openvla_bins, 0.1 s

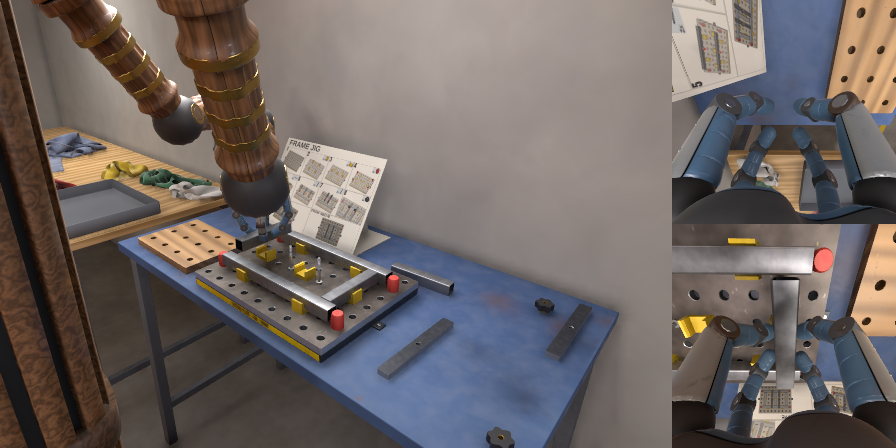R -190 17 1190, -1 92 40, -6 -40 92, 41, tips 0 -29 178, 31 2 178, 2 32 177, -27 -2 178. L -313 -197 1455, -1 92 39, 5 39 -92, 42, tips 0 31 179, 31 0 179, 0 -30 179, -31 0 179. Base. Camera 1454, 1 -92 -39

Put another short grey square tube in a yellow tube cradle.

128 130 128 124 126 132 34 128 128 128 128 128 128 128 128 128 128 128 128 128 128 128 128 128 128 55 128 128 128 128 128 128 128 128 128 128 128 128 128 128 128
